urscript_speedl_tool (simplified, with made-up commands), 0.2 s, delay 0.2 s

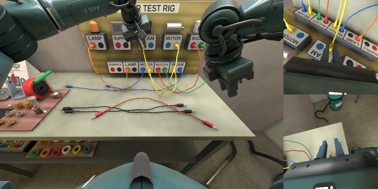R 273 183 242, 58 82 0, 0 0 -100, 24. L 4 121 525, 28 77 58, -94 34 0, 11. Base. Head 0 40. Camera 334, 0 64 77, 100 0 0

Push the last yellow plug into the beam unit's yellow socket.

right: speedl(in_tool([0.000, 0.000, 0.000, 0.00, 0.00, 0.00]), a=5)
right: rq_move(199)
left: speedl(in_tool([-0.019, -0.001, 0.007, 0.00, 0.00, 0.00]), a=5)
left: rq_move(255)
set_base([0.000, 0.000, 0.00])
set_head([0.00, 0.00])
